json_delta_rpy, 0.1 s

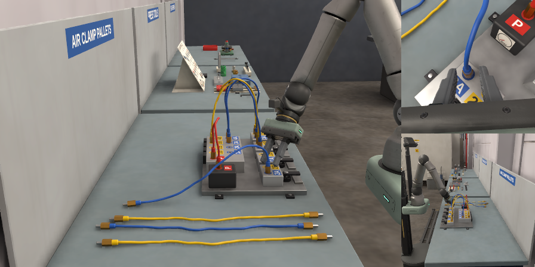R 429 -30 86, 40 48 -78, 77 -64 0, 31. Base. Camera 587 1189 552, 3 -95 -30, -100 -3 -2

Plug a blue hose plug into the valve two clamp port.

{"arm": {"position": {"x": -5.4, "y": -7.2, "z": 12.9}, "rotation": {"roll": -0.4, "pitch": 0.2, "yaw": -1.0}}}
